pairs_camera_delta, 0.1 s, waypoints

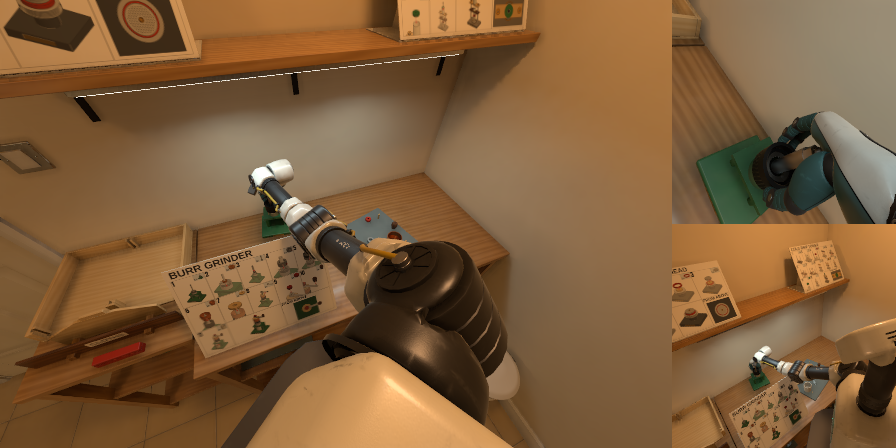R -262 -85 911, 1 66 75, -71 -52 47, 56, tips 15 12 125, 24 83 125, 6 85 125, -10 40 65, -21 39 58. Base. Head -55 49. Camera 772, 0 -66 -75

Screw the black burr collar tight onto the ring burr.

position x=+0 y=+0 z=+0 rotation rx=-0.1 ry=-3.6 rz=-3.7 grip=-15 thumb thumb_x=+0 thumb_y=+3 thumb_z=+0 index index_x=-1 index_y=-3 index_z=+0 middle middle_x=+0 middle_y=-1 middle_z=+0 ring ring_x=+0 ring_y=+0 ring_z=+1 little little_x=+0 little_y=+0 little_z=+1 | base forward=+1 left=+0 turn_left=+0.0 | head pan=+0.5 tilt=+0.0
